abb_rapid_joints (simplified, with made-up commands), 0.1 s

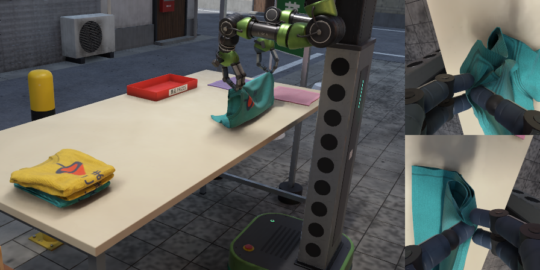R joints -2 -30 124 13 -76 168, 253 -181 165, -37 5 -93, -89 -29 34, 0, tips 0 -7 143, 12 6 144, -12 6 144. L joints -4 -32 125 12 -75 169, 240 178 164, -37 -5 -93, 89 -30 -34, 0, tips 0 7 142, 12 -7 144, -12 -6 144. Torso joints 812. Base. Camera -496 1719 603, 46 -81 -35, -86 -51 4
T_ROB_R: MoveAbsJ [-2.3,-29.6,123.7,12.9,-76.3,167.7], v10, fine, tool0;
T_ROB_R: g_MoveTo 0.0;
T_ROB_R: Set_thumb [0.0,-6.8,142.6];
T_ROB_R: Set_index [11.5,5.8,144.3];
T_ROB_R: Set_middle [-11.5,5.8,144.5];
T_ROB_L: MoveAbsJ [-3.8,-31.5,124.6,12.4,-75.1,168.8], v10, fine, tool0;
T_ROB_L: g_MoveTo 0.0;
T_ROB_L: Set_thumb [0.0,6.6,142.1];
T_ROB_L: Set_index [11.5,-6.8,144.2];
T_ROB_L: Set_middle [-11.5,-6.0,144.2];
Set_torso [811.8];
Set_base [0.0,0.0,0.0];

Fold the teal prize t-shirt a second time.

T_ROB_R: MoveAbsJ [-2.3,-27.7,121.8,13.0,-74.3,167.3], v100, fine, tool0;
T_ROB_R: Set_thumb [0.0,8.2,134.6];
T_ROB_R: Set_index [11.5,-5.9,139.1];
T_ROB_R: Set_middle [-11.5,-5.9,139.2];
T_ROB_L: MoveAbsJ [-3.4,-29.6,122.8,12.4,-73.3,168.0], v100, fine, tool0;
T_ROB_L: Set_thumb [0.0,-7.9,134.3];
T_ROB_L: Set_index [11.5,4.9,139.0];
T_ROB_L: Set_middle [-11.5,4.4,139.5];
Set_base [0.0,0.1,0.0];
